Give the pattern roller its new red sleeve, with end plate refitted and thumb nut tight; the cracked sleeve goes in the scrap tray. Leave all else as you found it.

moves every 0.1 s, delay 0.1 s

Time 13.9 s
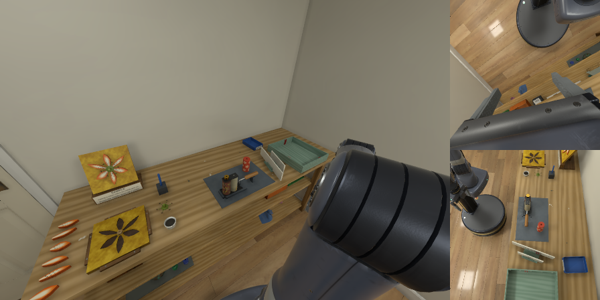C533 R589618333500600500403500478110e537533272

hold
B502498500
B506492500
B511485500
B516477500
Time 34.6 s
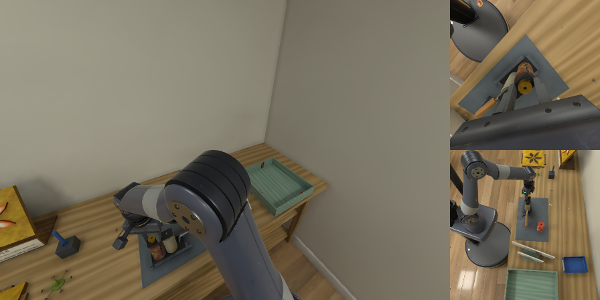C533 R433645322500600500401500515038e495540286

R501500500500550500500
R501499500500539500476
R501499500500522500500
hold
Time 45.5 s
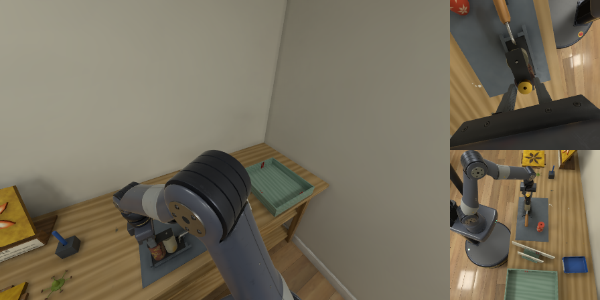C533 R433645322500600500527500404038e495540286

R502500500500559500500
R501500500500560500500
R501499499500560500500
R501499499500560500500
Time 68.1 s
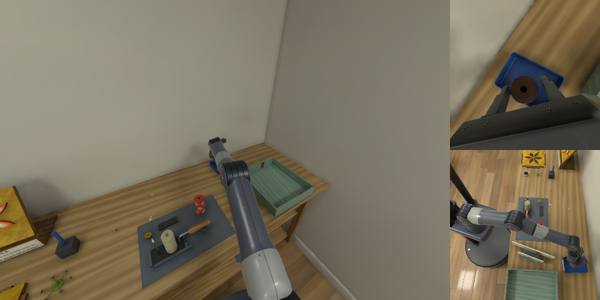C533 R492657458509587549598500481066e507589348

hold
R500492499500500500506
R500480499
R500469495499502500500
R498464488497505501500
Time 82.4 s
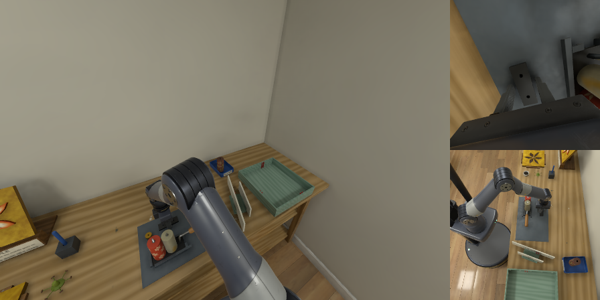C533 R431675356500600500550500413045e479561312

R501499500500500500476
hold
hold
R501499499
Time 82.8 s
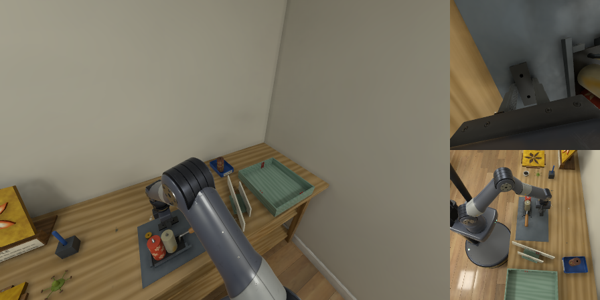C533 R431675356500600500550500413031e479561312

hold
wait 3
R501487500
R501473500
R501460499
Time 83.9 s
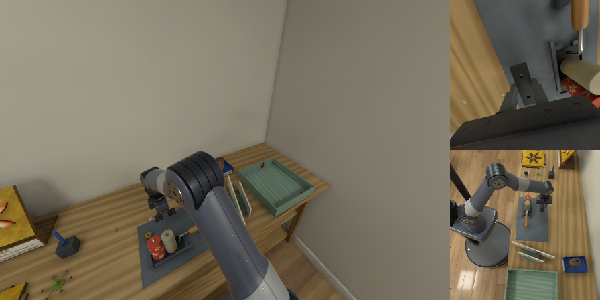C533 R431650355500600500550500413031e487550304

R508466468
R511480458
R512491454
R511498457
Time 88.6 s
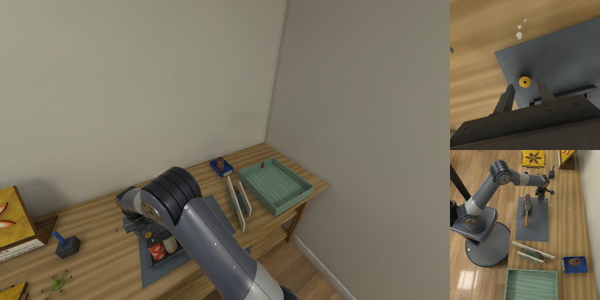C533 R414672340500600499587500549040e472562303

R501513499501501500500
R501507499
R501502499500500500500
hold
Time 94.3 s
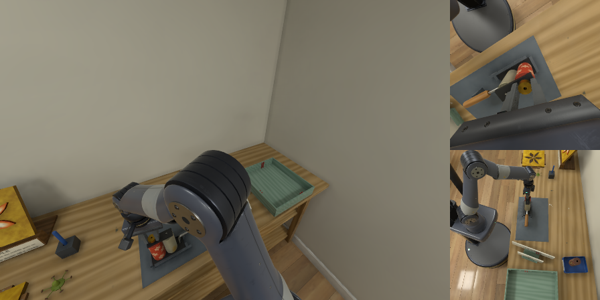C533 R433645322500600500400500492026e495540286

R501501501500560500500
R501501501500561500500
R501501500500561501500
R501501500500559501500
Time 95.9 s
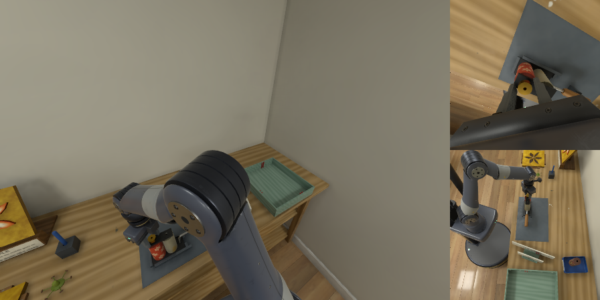C533 R433645322500600500531500595038e495540286

R501499500500496500500
R501499500500476500500
R501500500500453500500
R501500500500443500500
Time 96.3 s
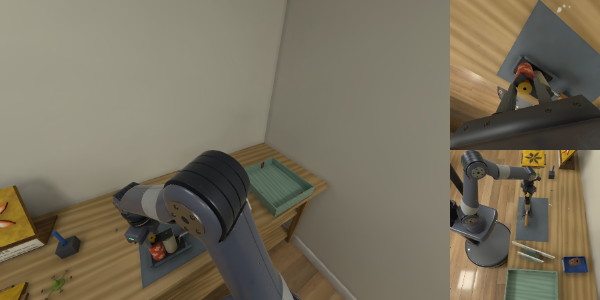C533 R433645322500600500496500600038e495540286

R501499500500441500500
R501499500500441501500
R501499500500440501500
R502499500500441500500
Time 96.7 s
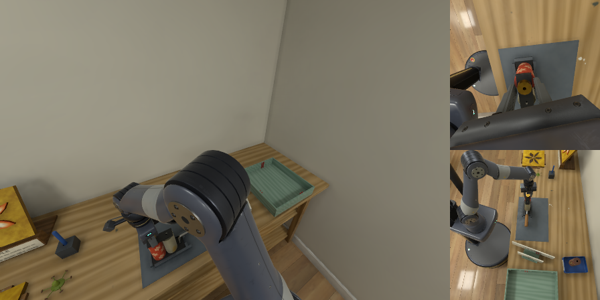C533 R433645322500600500420500560038e495540286

R501499499500441500500
R501500499500441500500
R501500500500441500500
R501500500500440500500
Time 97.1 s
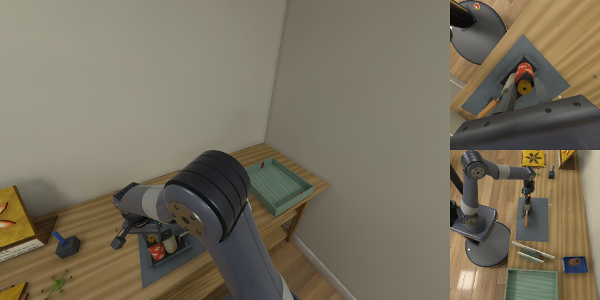C533 R433645322500600500403500476038e495540286

R501499500500440500500
R501499500500440500500
R501499500500441500500
R502499500500440500500
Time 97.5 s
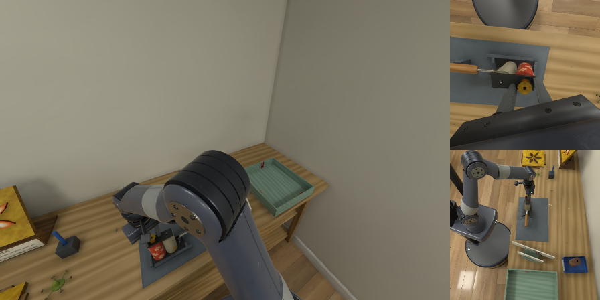C533 R433645322500600500457500410038e495540286

R502499500500440500500
R501500500500441500500
R501500500500441501500
R501499500500440501500
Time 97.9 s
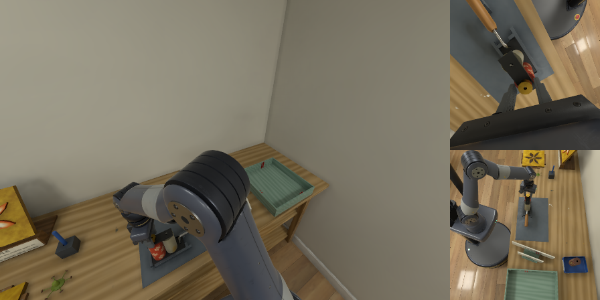C533 R433645322500600500544500410038e495540286

R501499500501441500500
R501500500501440500500
R501500499500441500500
R501499500500447500500
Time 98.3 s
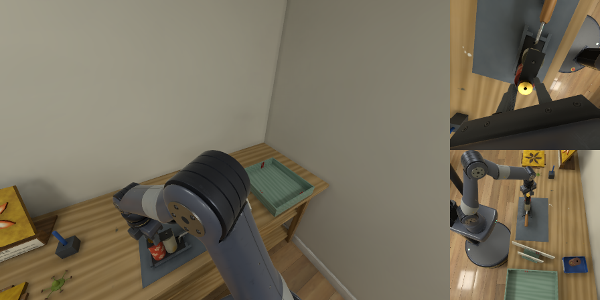C533 R433645322500600500599500487038e495540286

R501499500500455500476
R501499500500472500500
hold
hold
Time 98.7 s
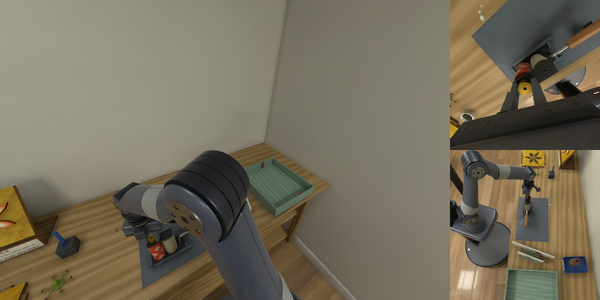C533 R433645322500600500598500521027e495540286

R501499500500504501500
R501499500500525500500
R501499500500547500500
R501499500500558500500
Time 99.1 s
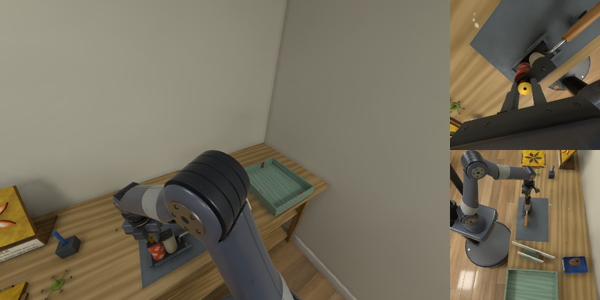C533 R433645322500600500599500484026e495540286

R501499500500559500500
R501499500500560500500
R501499500500559500500
R501499500500559500500
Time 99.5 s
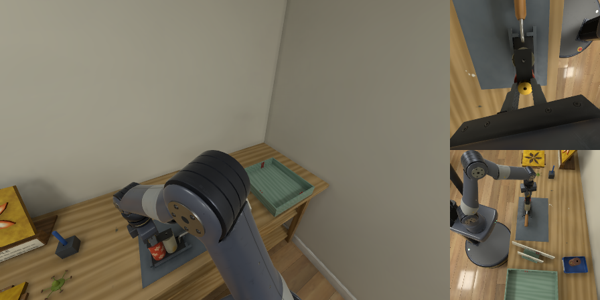C533 R433645322500600500550500413026e495540286

R501499500500559500500
R501499500500559500500
R501499500500559500500
R501499500500559500500
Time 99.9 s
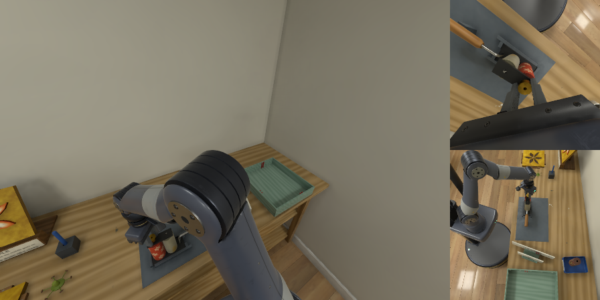C533 R433645322500600500455500411026e495540286

R501499500500559500500
R501499500500560500500
R501499500500560500500
R501499500500559500500
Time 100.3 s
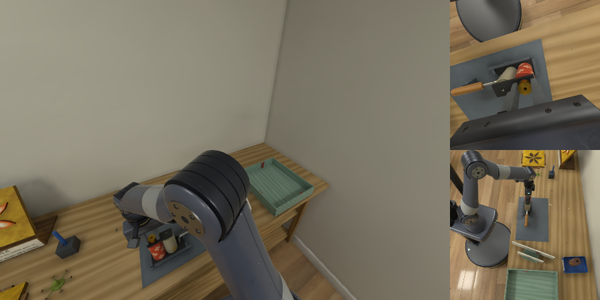C533 R433645322500600500405500468026e495540286

R501499500500560500500
R501499500500561500500
R502499500500559500500
R502499500500559500500
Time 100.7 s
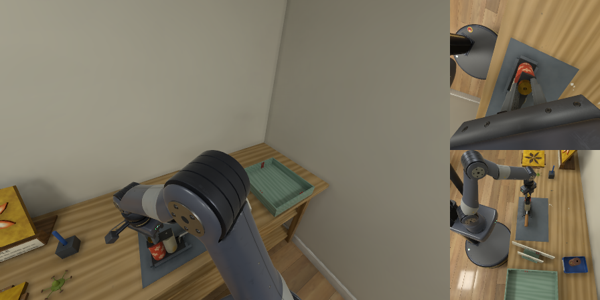C533 R433645322500600500422500562026e495540286

R501499500500559500500
R501499500500561500500
R501499500500559500500
R501499500500554500500
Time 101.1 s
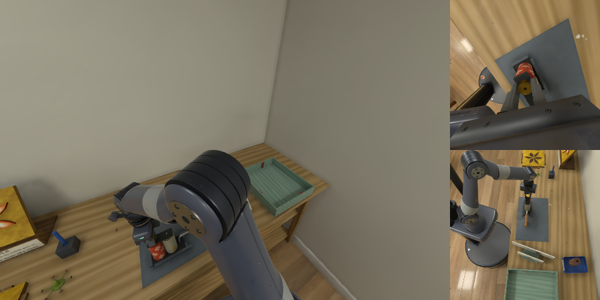C533 R433645322500600500498500600026e495540286

R501499499500546500500
R501499499500528500500
hold
R501499500500501500500
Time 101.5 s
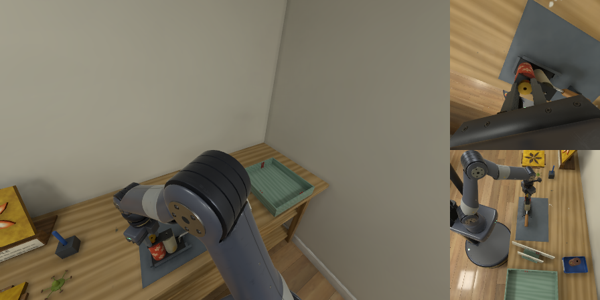C533 R433645322500600500532500595026e495540286

hold
R501499500500500500512
hold
hold
hold
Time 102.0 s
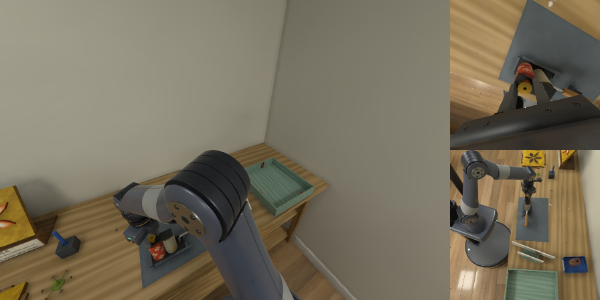C533 R433645322500600500532500595038e495540286

R501499500500496500500
R501499500500475500500
R502499500500453500500
R502499500500443500500
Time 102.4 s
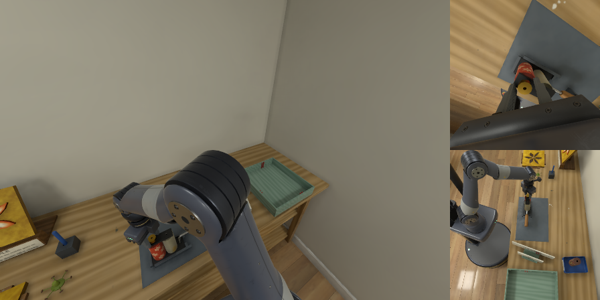C533 R433645322500600500497500600038e495540286

R501499500500440500500
R501500500500440500500
R501500499500440500500
R501499499500440501500
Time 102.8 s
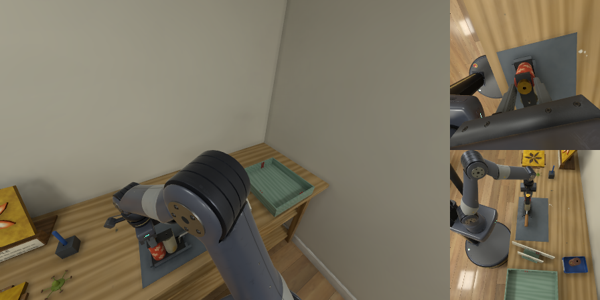C533 R433645322501600500427500569038e495540286

R501499500500440501500
R502499500500440500500
R501500500500441500500
R501500500500441500500
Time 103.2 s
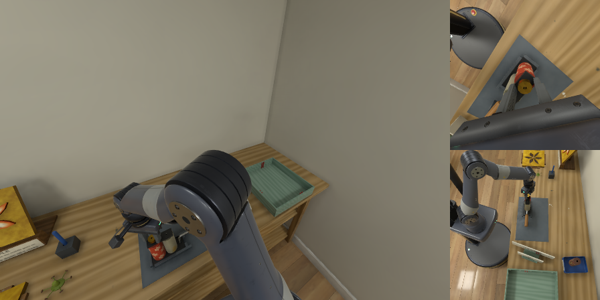C533 R433645322500600500401500486038e495540286

R501499500500441500500
R501499500500441500500
R501499500500440500500
R501499500500440500500
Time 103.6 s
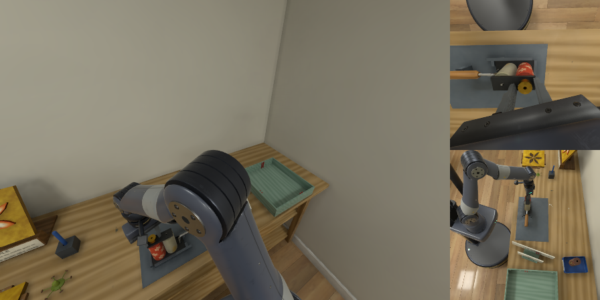C533 R433645322500600500447500415038e495540286

R501499500500440500500
R501500500500441500500
R502500500500441500500
R502499500500441501500
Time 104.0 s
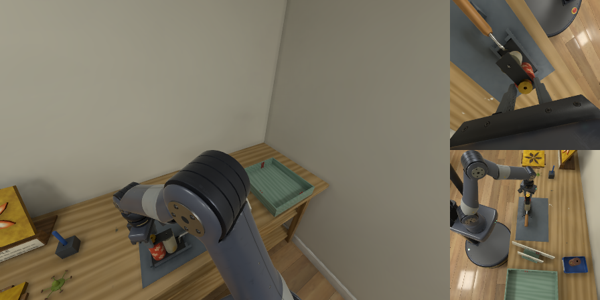C533 R433645322500600500534500406038e495540286

R501499500500442501500
R501499500501450500500
R501500499501460500476
R501499499500479500500
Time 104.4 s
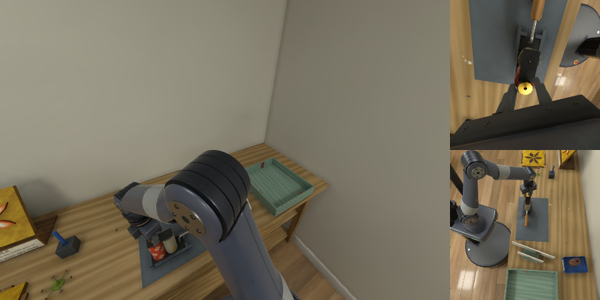C533 R433645322500600500591500458038e495540286

R501499500500493500500
hold
R501499500500504500500
R501499500500525500500
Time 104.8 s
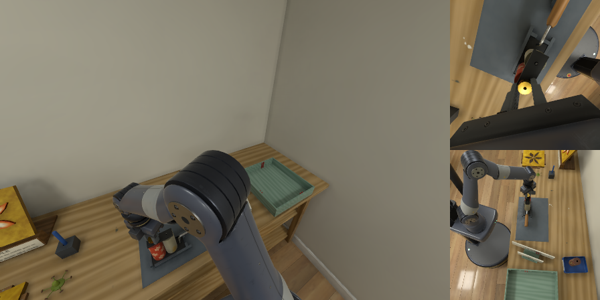C533 R433645322500600500595500468026e495540286

R501499500500547500500
R501499500500557500500
R501499500500559500500
R501499500500559500500
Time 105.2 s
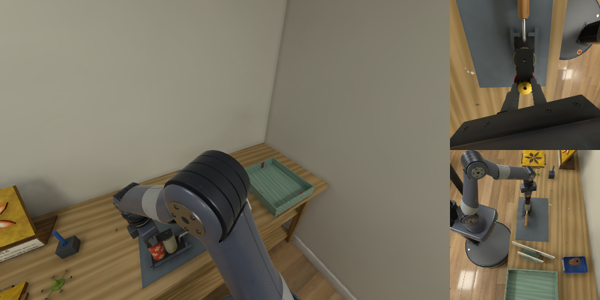C533 R433645322500600500544500410026e495540286

R501499500500559500500
R501499500500560500500
R501499500500560500500
R501499500500560500500
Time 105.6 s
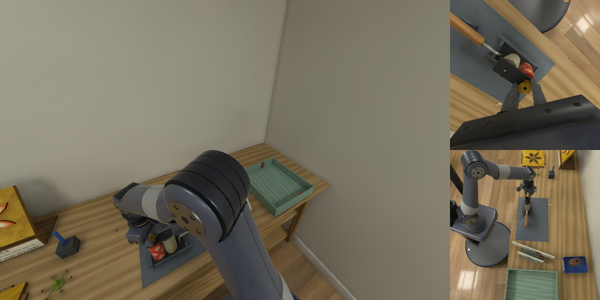C533 R433645322500600500468500405026e495540286

R501499500500559500500
R501499500500561500500
R501499500500560500500
R501499500500559500500
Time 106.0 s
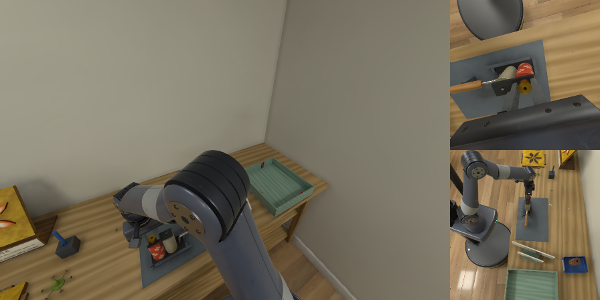C533 R433645322500600500406500465026e495540286

R502499500500559500500
R502499500500560500500
R501499500500560500500
R501500500500559500500
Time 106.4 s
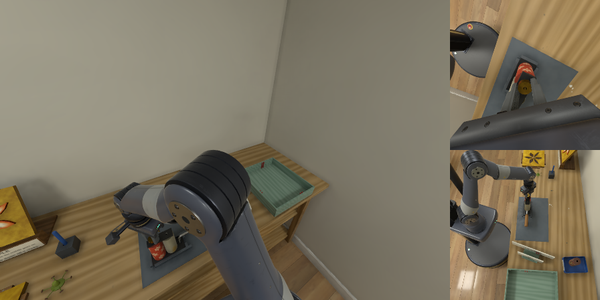C533 R433645322500600500414500551026e495540286

R501500500500559500500
R501499500500561500500
R501499500500559500500
R501499500500550500500
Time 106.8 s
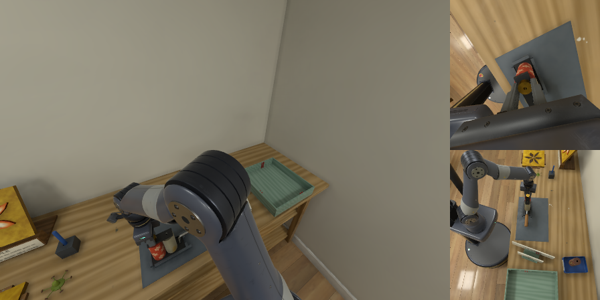C533 R433645322500600500485500599026e495540286

R501499500500539500500
R501499500500522500500
R502499500500508500500
hold
